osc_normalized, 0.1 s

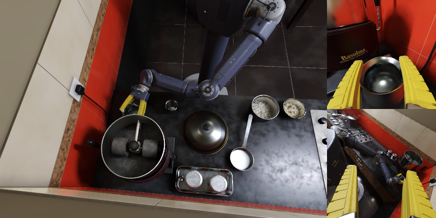R 320 -211 649, 24 84 -49, 97 -18 17, 110. L 781 -39 145, 94 24 -24, 25 -97 0, 86. Camera 892 401 1157, -24 -29 -93, -66 75 -7

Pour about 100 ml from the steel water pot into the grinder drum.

[0.000, 0.000, 0.000, 0.000, 0.000, 0.000, -1.00, 0.003, -0.005, 0.075, 0.000, 0.000, 0.000, -0.40]
